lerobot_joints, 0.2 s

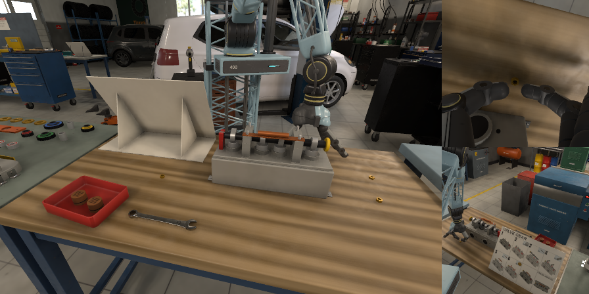R joints 5 46 19 117 -39 22 -31, 622 98 22, 1 0 -100, 25 97 0, 17, tips 0 -22 158, 30 123 159, 0 19 160, -30 124 157. Torso joints 578. Base. Camera 1221 -312 394, -87 16 -47, 18 98 0
{"j1.pos": 5.4, "j2.pos": 46.4, "j3.pos": 18.6, "j4.pos": 117.2, "j5.pos": -39.0, "j6.pos": 21.7, "j7.pos": -31.1, "grip.pos": 11, "thumb_x.pos": 0.0, "thumb_y.pos": -21.6, "thumb_z.pos": 157.8, "index_x.pos": 30.3, "index_y.pos": 122.7, "index_z.pos": 158.8, "middle_x.pos": 0.0, "middle_y.pos": 19.1, "middle_z.pos": 160.1, "ring_x.pos": -30.3, "ring_y.pos": 124.5, "ring_z.pos": 157.2, "t1.pos": 578.2, "forward.pos": 0.0, "left.pos": 0.0, "turn_left.pos": 0.0}

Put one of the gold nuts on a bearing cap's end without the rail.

{"j1.pos": 4.7, "j2.pos": 47.5, "j3.pos": 17.7, "j4.pos": 116.8, "j5.pos": -39.6, "j6.pos": 20.8, "j7.pos": -30.6, "grip.pos": 11, "thumb_x.pos": 0.0, "thumb_y.pos": -21.5, "thumb_z.pos": 157.8, "index_x.pos": 30.3, "index_y.pos": 125.2, "index_z.pos": 156.4, "middle_x.pos": 0.0, "middle_y.pos": 19.6, "middle_z.pos": 159.8, "ring_x.pos": -30.3, "ring_y.pos": 124.4, "ring_z.pos": 157.3, "t1.pos": 578.3, "forward.pos": 0.2, "left.pos": 0.0, "turn_left.pos": 0.0}
